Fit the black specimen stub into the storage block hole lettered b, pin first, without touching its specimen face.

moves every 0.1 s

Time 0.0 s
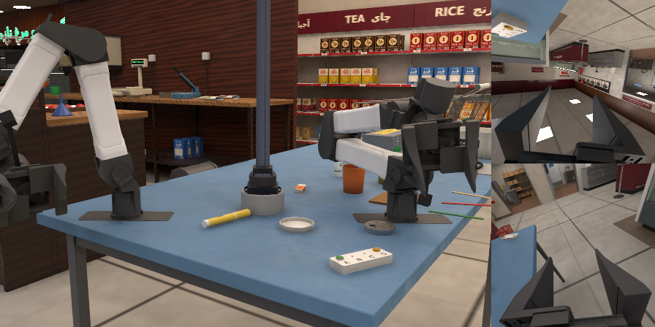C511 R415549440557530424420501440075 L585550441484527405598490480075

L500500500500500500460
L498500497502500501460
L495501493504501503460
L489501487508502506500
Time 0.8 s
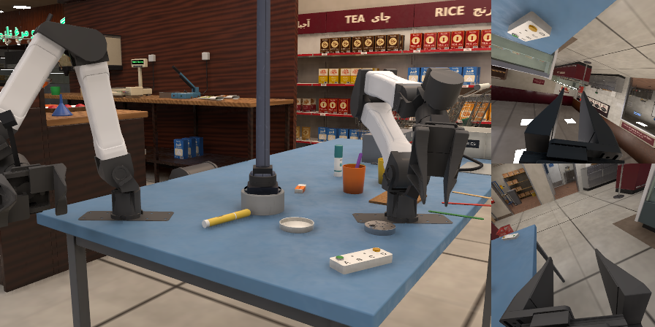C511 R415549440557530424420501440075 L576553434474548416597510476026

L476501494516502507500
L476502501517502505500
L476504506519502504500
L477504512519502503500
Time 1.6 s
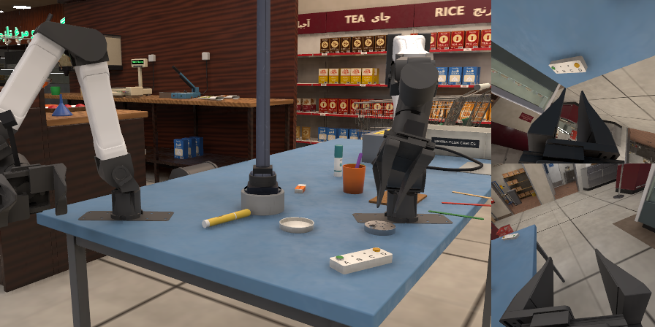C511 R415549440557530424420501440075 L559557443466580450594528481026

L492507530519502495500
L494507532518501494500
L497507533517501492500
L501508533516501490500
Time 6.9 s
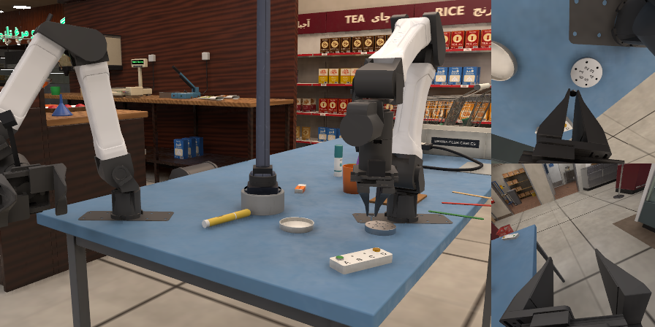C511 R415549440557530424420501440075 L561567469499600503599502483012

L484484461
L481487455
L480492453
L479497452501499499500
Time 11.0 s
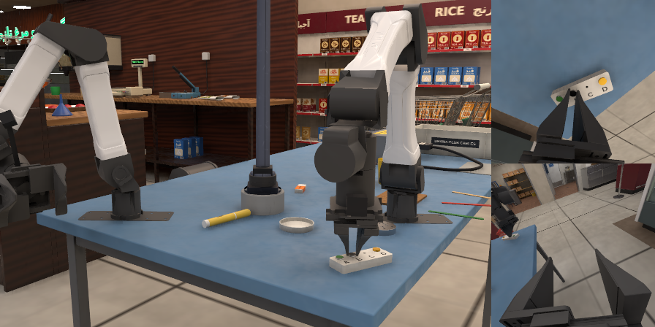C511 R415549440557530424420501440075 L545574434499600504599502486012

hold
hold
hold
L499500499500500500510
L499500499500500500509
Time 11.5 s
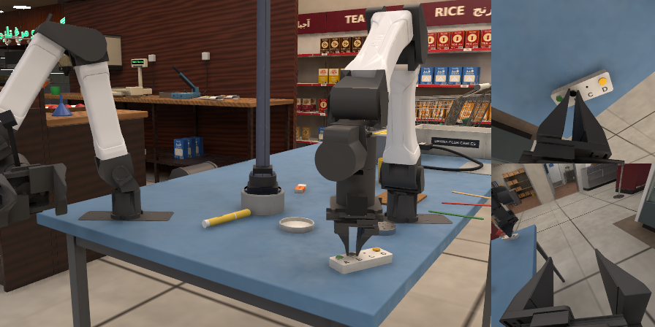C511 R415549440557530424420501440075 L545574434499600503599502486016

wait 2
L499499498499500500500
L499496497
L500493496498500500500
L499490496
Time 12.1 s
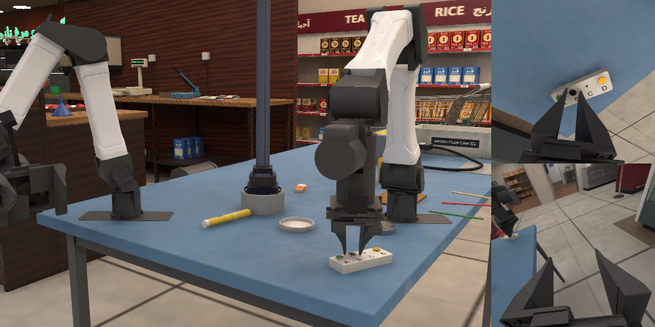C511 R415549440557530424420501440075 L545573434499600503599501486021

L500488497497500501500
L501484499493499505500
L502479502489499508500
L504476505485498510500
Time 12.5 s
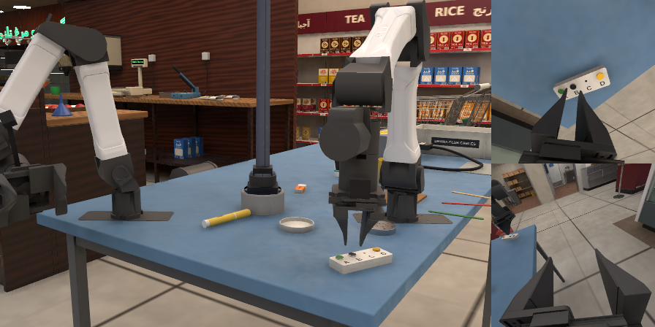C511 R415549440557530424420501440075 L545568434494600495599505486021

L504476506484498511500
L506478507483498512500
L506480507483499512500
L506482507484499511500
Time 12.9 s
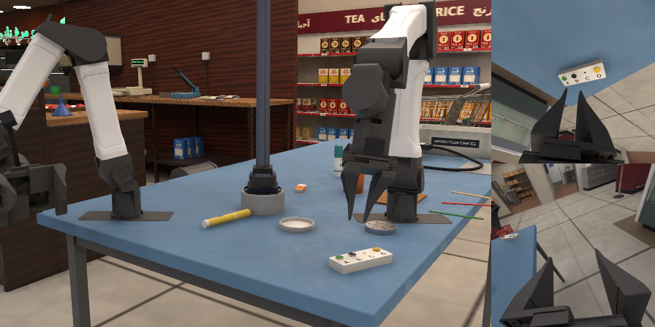C511 R415549440557530424420501440075 L547559436479594472597517486021

L504485505486499509500
L503492503491499506500
hold
L501500501499500501500
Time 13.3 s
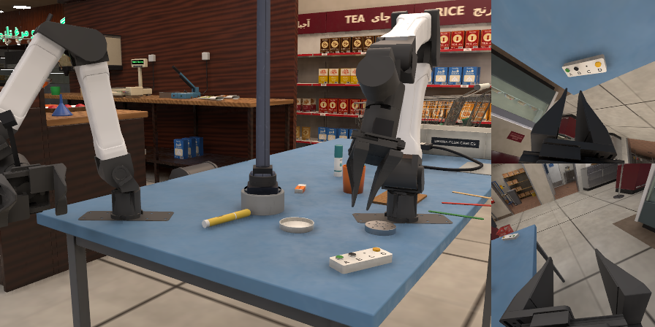C511 R415549440557530424420501440075 L548555437472587460596523484021

hold
hold
hold
hold
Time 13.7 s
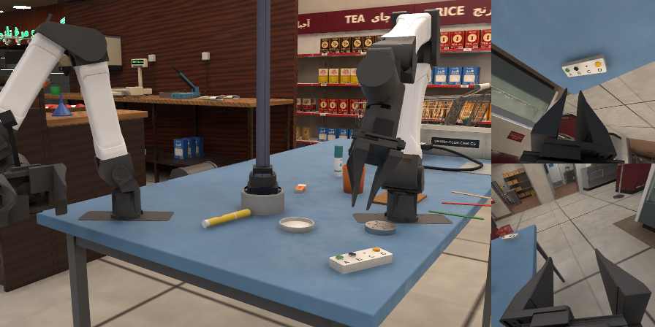C511 R415549440557530424420501440075 L548555437472587460596523484021

hold
hold
hold
hold
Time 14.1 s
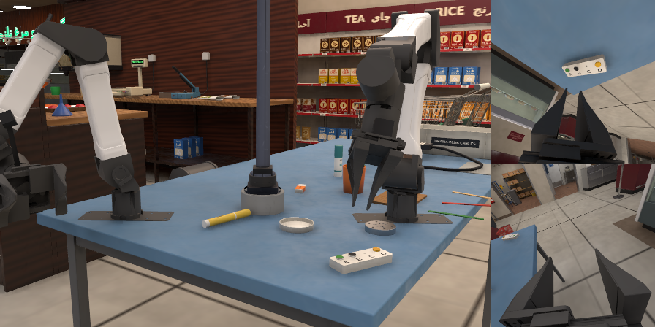C511 R415549440557530424420501440075 L548555437472587460596523484021

done
